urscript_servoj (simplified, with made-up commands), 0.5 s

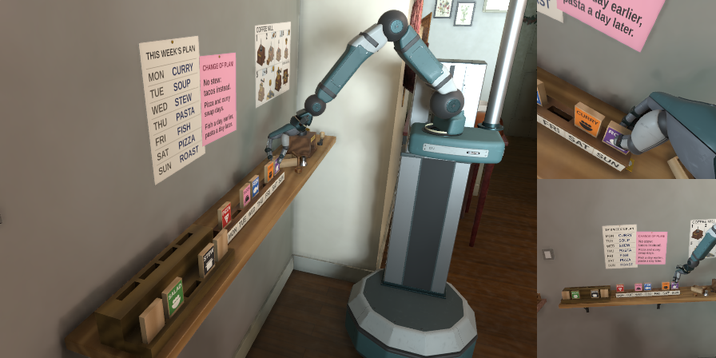R joints 67 35 108 -5 31, 327 -548 96, 34 -1 -94, -2 -100 1, 9, tips 15 34 125, 21 57 126, 4 58 125. Torso joints 669. Base. Camera 1638 -89 607, -86 -32 -39, -35 94 0
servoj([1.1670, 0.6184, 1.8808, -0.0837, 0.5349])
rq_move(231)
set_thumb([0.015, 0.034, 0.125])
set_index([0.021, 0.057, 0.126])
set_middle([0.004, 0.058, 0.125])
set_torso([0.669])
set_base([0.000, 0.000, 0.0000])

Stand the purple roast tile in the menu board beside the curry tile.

rq_move(192)
set_thumb([0.015, 0.027, 0.125])
set_index([0.021, 0.066, 0.126])
set_middle([0.004, 0.065, 0.125])
set_base([0.000, 0.000, 0.0006])
